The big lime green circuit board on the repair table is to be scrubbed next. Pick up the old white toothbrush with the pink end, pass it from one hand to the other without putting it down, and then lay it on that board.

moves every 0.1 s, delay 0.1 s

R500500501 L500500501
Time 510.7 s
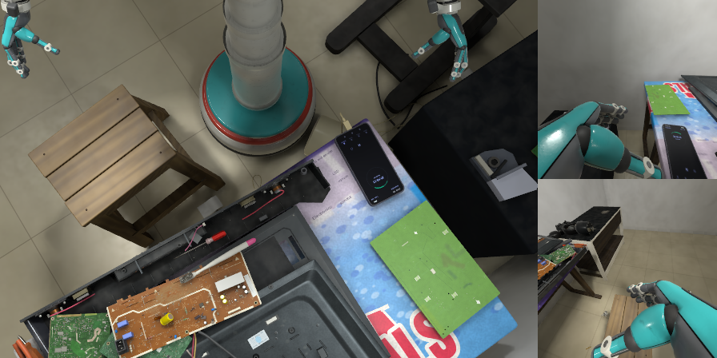C580 R399712338553564445416536460063t510492581i514569582m503570583r492570580l481569568e427689408 L572713338458566438414492551064t510508581i514431582m503430583r492430580l481431568e550675416

hold
Rr500493501l500499501
Ri501500500m501500500r500472496l501484505
Ri502500500r501461481l504464497
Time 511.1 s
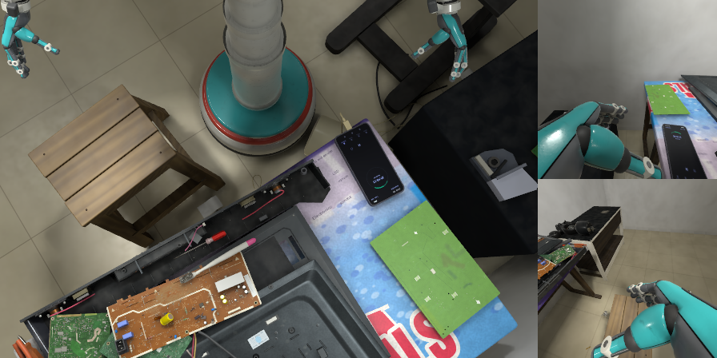C580 R398712338553564445416536460063t510492581i514569582m503570583r492566581l481568568e427689408 L572713338458566438414492551064t510508581i514431582m503430583r492430580l481431568e550675416

Rm501500500r502467465l505460479
Rm501500500r501484468l503474470
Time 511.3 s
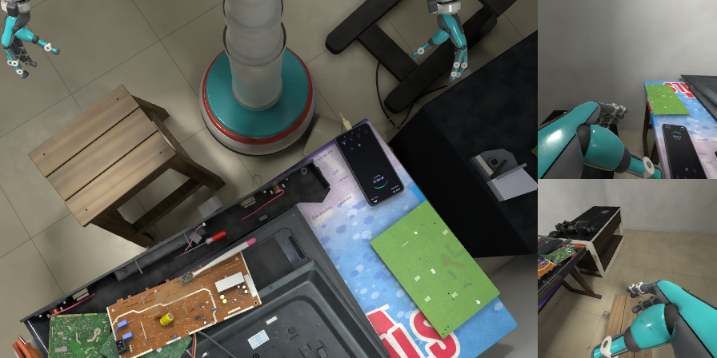C580 R398712338553564445416536460063t510492581i515569582m503570583r492535569l484541570e427689408 L572713338458566438414492551064t510508581i514431582m503430583r492430580l481431568e550675416

Rr501496482l501492476
Rl500501490
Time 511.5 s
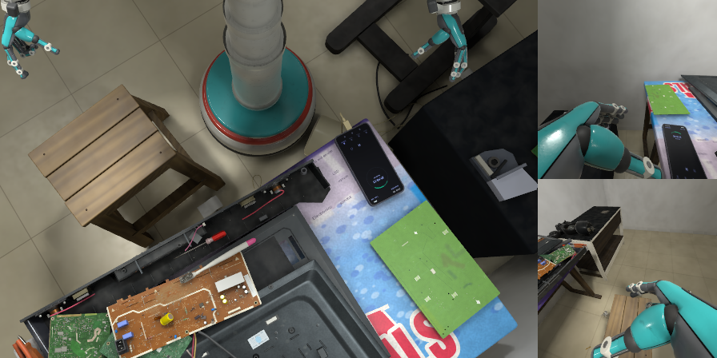C580 R398712338553564445416536460063t510492581i516569582m504570583r493527546l486525547e427689408 L572713338458566438414492551064t510508581i514431582m503430583r492430580l481431568e550675416

Rl500500497
Rl501500499
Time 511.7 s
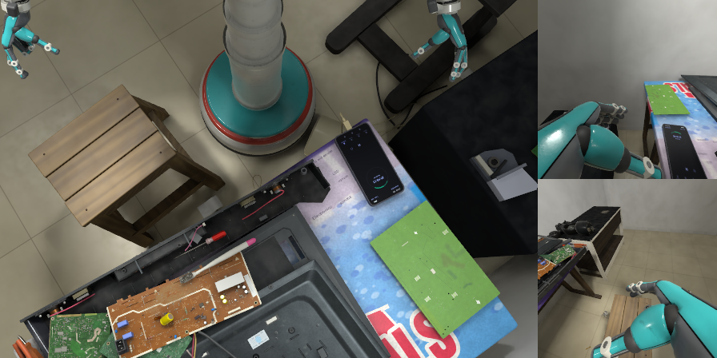C580 R398712338553564445416536460063t510492581i516569582m504570583r494526544l486526541e427689408 L572713338458566438414492551064t510508581i514431582m503430583r492430580l481431568e550675416

Rl500500498 Lr500507501l500501501
Li501500500m501500500r500528496l501516505
